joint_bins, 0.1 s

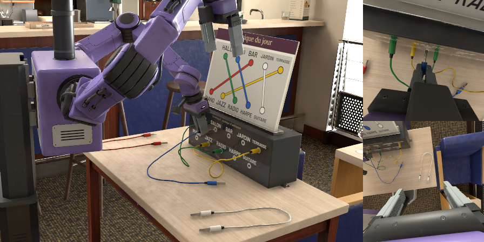R joints 161 65 67 95 49 157 -51, 398 -366 481, 25 3 -97, 25 -97 4, 94. L joints 122 17 54 102 75 71 -108, 531 55 124, 34 8 -94, 22 -98 0, 12. Torso joints 732. Base. Camera -89 -1396 644, 33 90 -30, 94 -34 3

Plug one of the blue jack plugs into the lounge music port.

128 128 128 128 128 128 128 255 128 127 128 127 127 128 128 0 128 128 128 128
